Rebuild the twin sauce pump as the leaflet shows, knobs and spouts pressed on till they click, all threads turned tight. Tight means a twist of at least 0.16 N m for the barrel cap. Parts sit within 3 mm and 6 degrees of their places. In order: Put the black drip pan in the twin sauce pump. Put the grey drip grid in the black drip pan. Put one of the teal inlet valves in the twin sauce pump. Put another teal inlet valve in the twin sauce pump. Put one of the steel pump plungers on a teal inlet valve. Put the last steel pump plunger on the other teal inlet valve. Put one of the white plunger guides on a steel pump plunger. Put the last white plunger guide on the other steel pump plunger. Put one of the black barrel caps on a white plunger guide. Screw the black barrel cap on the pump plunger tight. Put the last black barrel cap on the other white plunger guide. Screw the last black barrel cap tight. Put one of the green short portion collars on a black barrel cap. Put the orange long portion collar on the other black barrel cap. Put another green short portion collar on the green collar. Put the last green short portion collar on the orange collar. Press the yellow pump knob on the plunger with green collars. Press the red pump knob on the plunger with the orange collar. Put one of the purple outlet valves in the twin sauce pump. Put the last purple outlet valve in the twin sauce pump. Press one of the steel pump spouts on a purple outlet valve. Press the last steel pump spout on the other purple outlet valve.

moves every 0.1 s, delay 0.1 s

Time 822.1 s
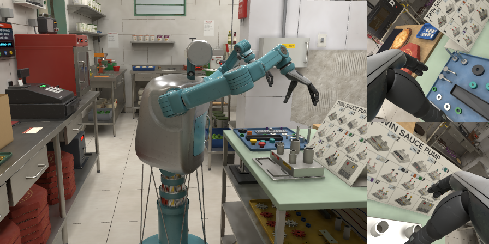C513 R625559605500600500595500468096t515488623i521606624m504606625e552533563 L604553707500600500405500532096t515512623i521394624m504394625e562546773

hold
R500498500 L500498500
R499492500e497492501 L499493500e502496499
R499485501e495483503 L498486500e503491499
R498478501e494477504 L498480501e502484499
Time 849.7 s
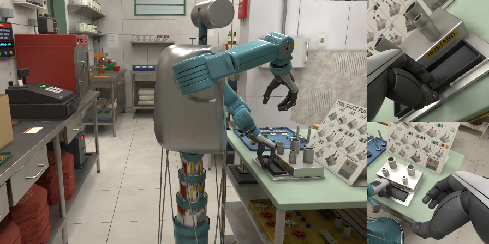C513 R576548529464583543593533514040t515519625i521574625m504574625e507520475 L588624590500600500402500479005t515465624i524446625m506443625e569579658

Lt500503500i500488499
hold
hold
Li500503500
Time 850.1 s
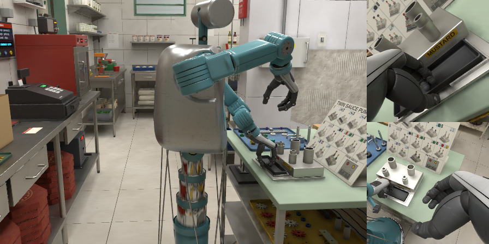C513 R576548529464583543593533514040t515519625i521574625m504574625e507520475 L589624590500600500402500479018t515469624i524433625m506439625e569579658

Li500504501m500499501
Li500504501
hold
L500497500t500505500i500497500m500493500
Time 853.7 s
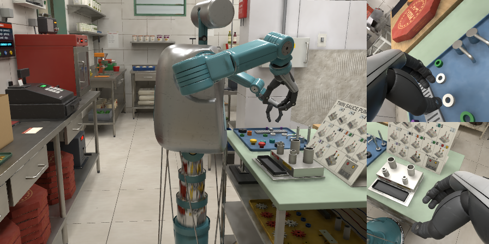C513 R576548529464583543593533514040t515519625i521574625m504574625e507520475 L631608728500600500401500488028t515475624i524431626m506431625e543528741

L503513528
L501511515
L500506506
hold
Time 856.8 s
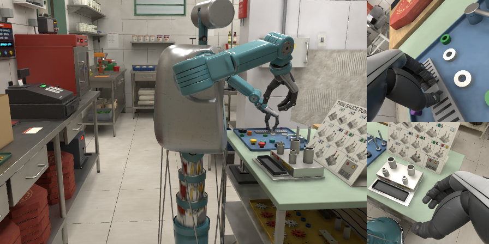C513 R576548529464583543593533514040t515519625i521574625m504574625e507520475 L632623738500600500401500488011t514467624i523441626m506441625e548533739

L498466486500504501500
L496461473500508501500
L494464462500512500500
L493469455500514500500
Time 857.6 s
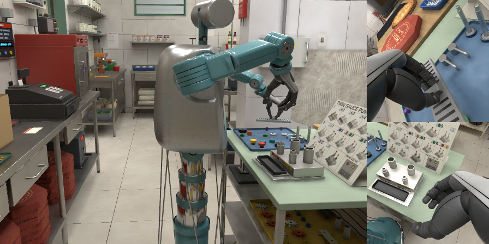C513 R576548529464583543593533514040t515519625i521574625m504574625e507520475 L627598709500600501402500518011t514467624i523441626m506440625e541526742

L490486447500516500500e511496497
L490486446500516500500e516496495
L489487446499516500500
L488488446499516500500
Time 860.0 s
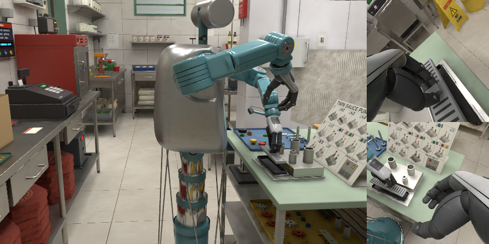C513 R576548529464583543593533514040t515519625i521574625m504574625e507520475 L595611590499600501486499599011t514467624i523441626m506440625e592543683

L500508500
hold
hold
L500501501
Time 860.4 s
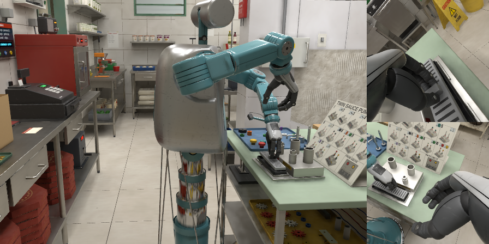C513 R576548529464583543593533514040t515519625i521574625m504574625e507520475 L595614590500600500486500599011t514467624i523441626m506440625e591545683

L500502502499499499500
L499503503498497499500
L499504502
L500505501
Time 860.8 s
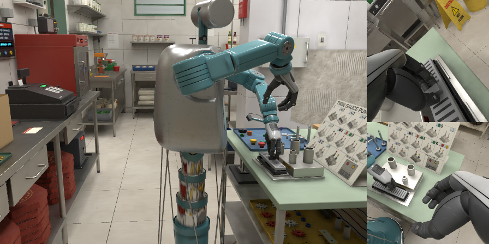C513 R576548529464583543593533514040t515519625i521574625m504574625e507520475 L594616591500600498484502599011t514467624i523441626m506440625e590547685

L500505500
L500505500
L500505500
L499505500
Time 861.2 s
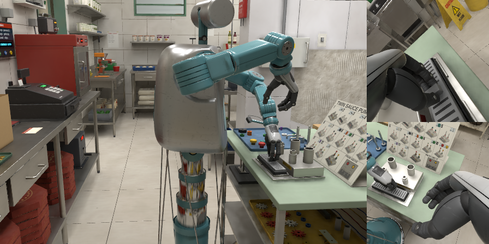C513 R576548529464583543593533514040t515519625i521574625m504574625e507520475 L595618591500600498484502599011t514467624i523441626m506440625e590548685

L499505500
L500505500
L501505500
L501505500
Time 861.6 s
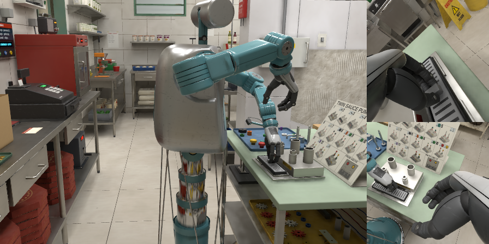C513 R576548529464583543593533514040t515519625i521574625m504574625e507520475 L594620591500600498484502599011t514467624i523441626m506440625e589549684

L500503500
L500500500
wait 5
Lt501485495i499509497m500507497
Lt501493498i500504499m500503499
Lt500501500i499500500m499500500
Li499499500m500499500
Lt500501500i500498500m500498500
Lt500501500i500498500m500498500
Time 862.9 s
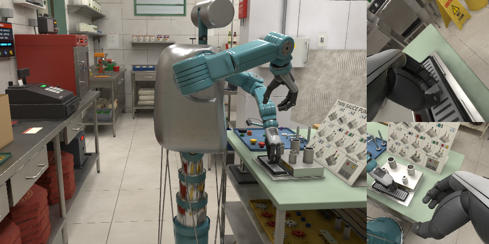C513 R576548529464583543593533514040t515519625i521574625m504574625e507520475 L595621591500600498484502599015t514469625i523439626m506439625e589550684

Lt500503500i500497500m500497500
Lt501509500i500491500m500492500
L499500500t501508500i500491500m501492500
Lt501505500
hold
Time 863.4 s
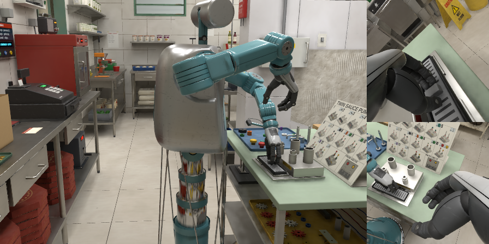C513 R576548529464583543593533514040t515519625i521574625m504574625e507520475 L594621591500600498484502599031t515477625i523431626m506431625e589550684

Lm500499500
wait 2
L500498500t500499500
L501489500t500504500i500495500m500495500
L501477502500499500500
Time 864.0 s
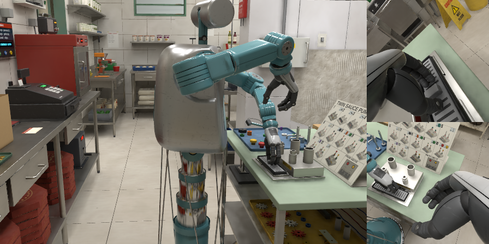C513 R576548529464583543593533514040t515519625i521574625m504574625e507520475 L594620591500600498484502599033t515477625i523429626m506429625e589549684

L504464509500496500500
L507456518500493500500
L512459530500488500500
L515469539500484500500
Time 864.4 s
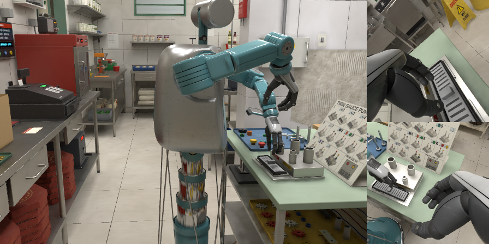C513 R576548529464583543593533514040t515519625i521574625m504574625e507520475 L597604596501600498476502597042t515481625i523424626m506424626e590541694

L516481544501481500500e486488540
L516490546501481501500e483490538
L516496546500481501500e480495535
L516500547500481500500e477498534
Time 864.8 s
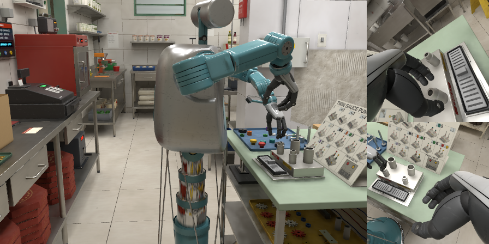C513 R576548529464583543593533514040t515519625i521574625m504574625e507520475 L604597615501600498451502587042t515481625i523424626m506424626e582537711

L515504547501480500500
L514506547501480500500
L513508547501481501500
L513509548501481501500
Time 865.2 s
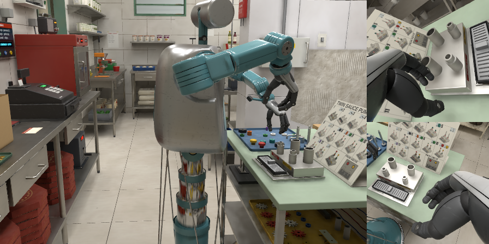C513 R576548529464583543593533514040t515519625i521574625m504574625e507520475 L610598635501600499427501569042t515481625i523424626m506424626e571537724

L513510548500481500500
L512510548500480500500
L511511549501480500500e477496517
L510512549501481500500
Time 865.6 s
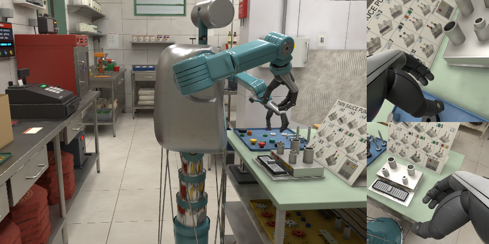C513 R576548529464583543593533514040t515519625i521574625m504574625e507520475 L615602656500600499411501545042t515481625i523424626m506424626e560537732

L510512548500481500500
L509514548500481500500
L508516545501482500500
L506517540501484501500
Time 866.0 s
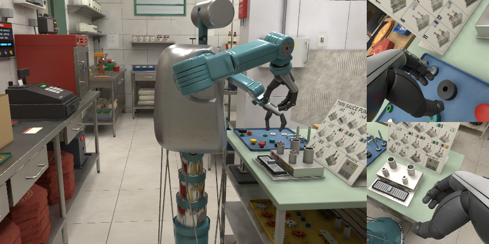C513 R576548529464583543593533514040t515519625i521574625m504574625e507520475 L619608677500600500402500519042t515481625i523424626m506424626e552536737

L504515528500489500500
L502512515500494500500
L501507506
hold
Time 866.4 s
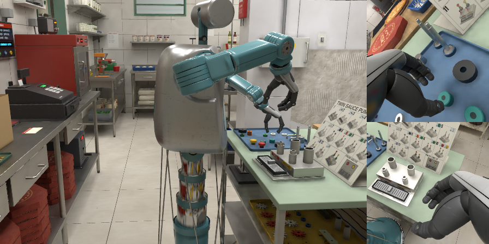C513 R576548529464583543593533514040t515519625i521574625m504574625e507520475 L621614687500600500400500504042t515481625i523424626m506424626e549537738

hold
hold
L500509499
L499517499
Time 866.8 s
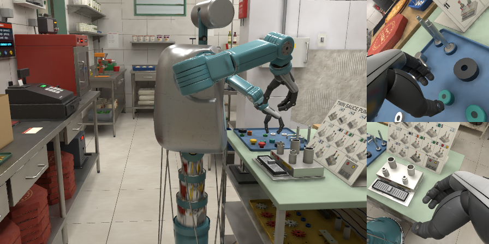C513 R576548529464583543593533514040t515519625i521574625m504574625e507520475 L621617687500600500400500505042t515481625i523424626m506424626e550538737

L499522500e505507496
L500521501
L500516500
L499511499
